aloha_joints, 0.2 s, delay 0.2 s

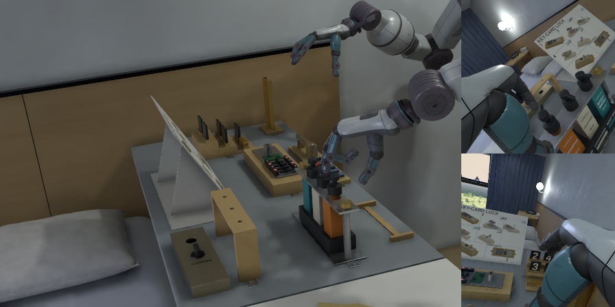R joints 22 38 -19 131 23 -60 47, 612 -135 272, 37 40 -84, 92 0 40, 119, tips 21 -14 152, 30 130 154, 6 130 154. L joints 30 91 -45 99 100 -12 -15, 614 604 202, 29 -6 -96, -93 21 -29, 40, tips 22 -16 153, 21 -99 155, 8 -54 93. Torso joints 557. Camera 758 1831 737, 8 -93 -36, -99 -5 -10
[0.526, 1.587, -0.783, 1.726, 1.744, -0.212, -0.259, 0.34, 0.022, -0.016, 0.153, 0.021, -0.099, 0.155, 0.008, -0.054, 0.093, 0.375, 0.658, -0.328, 2.289, 0.410, -1.055, 0.814, 1.00, 0.021, -0.014, 0.152, 0.030, 0.130, 0.154, 0.006, 0.130, 0.154, 0.557]

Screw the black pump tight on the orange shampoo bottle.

[0.532, 1.602, -0.815, 1.783, 1.003, -0.192, 0.552, 0.34, 0.021, -0.015, 0.154, 0.021, -0.099, 0.155, 0.008, -0.054, 0.093, 0.376, 0.658, -0.329, 2.289, 0.410, -1.055, 0.814, 1.00, 0.021, -0.014, 0.152, 0.030, 0.130, 0.154, 0.006, 0.130, 0.155, 0.557]
